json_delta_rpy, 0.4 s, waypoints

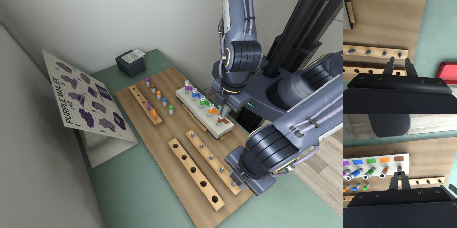R 402 67 141, 0 0 -100, 6 100 0, 8. L 517 248 87, 0 0 -100, 6 100 0, 30. Camera 742 252 611, -33 -50 -80, -80 59 -4

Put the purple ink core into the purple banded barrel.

{"right": {"position": {"x": 0.2, "y": 0.2, "z": 0.2}, "grip": 0.24}, "left": {"position": {"x": -0.1, "y": 0.1, "z": 0.0}, "rotation": {"roll": 0.1, "pitch": 0.0, "yaw": 0.0}}}
